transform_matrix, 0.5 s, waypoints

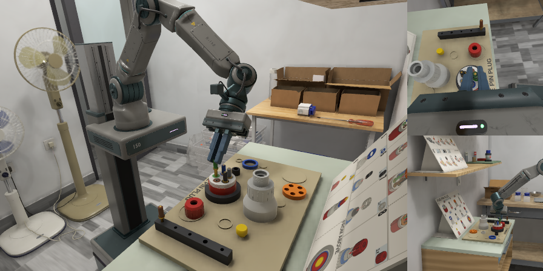R 631 -136 111, 10 -67 -73, -99 -14 -1, 9. Camera 980 -553 394, -63 68 -38, 75 66 -6
matrix: 0.095 -0.991 0.099 0.631 -0.727 -0.137 -0.673 -0.136 0.680 -0.008 -0.733 0.111; gripper: 0.009

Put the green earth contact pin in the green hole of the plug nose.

matrix: 0.095 -0.990 0.100 0.631 -0.728 -0.138 -0.672 -0.136 0.679 -0.008 -0.734 0.091; gripper: 0.006
